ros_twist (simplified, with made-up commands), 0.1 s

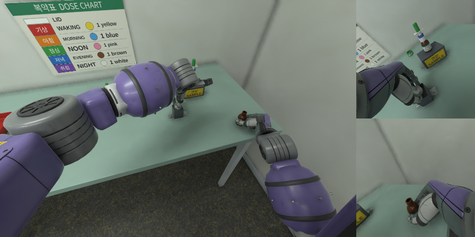R 475 -384 884, 79 21 -57, 26 -97 0, 18, tips 15 24 124, 15 70 125, 7 44 74, -10 40 66. L 600 -146 914, 1 0 -100, -100 0 -1, 20, tips 15 -29 125, 24 -64 125, 6 -63 126, -10 -40 66. Base. Head -16 47. Camera 159 -22 1321, 65 -19 -73, -28 -96 0

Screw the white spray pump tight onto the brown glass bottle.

right_twist: {linear: {x: 0.000, y: 0.000, z: 0.000}, angular: {x: 0.00, y: 0.00, z: 0.00}}
right_gripper: {position: 0.003}
right_thumb: {thumb_x: 0.000, thumb_y: 0.045, thumb_z: -0.009}
right_index: {index_x: -0.001, index_y: -0.066, index_z: -0.009}
right_middle: {middle_x: 0.000, middle_y: 0.000, middle_z: -0.011}
right_ring: {ring_x: 0.000, ring_y: 0.000, ring_z: 0.000}
left_twist: {linear: {x: 0.000, y: 0.000, z: 0.000}, angular: {x: 0.00, y: 0.00, z: 0.00}}
left_gripper: {position: 0.019}
left_thumb: {thumb_x: 0.000, thumb_y: 0.000, thumb_z: 0.000}
left_index: {index_x: 0.000, index_y: 0.022, index_z: 0.000}
left_middle: {middle_x: 0.000, middle_y: 0.000, middle_z: 0.000}
left_ring: {ring_x: 0.000, ring_y: 0.000, ring_z: 0.000}
cmd_vel: {linear: {x: 0.000, y: 0.000}, angular: {z: 0.00}}
head: {pan: 0.00, tilt: 0.00}
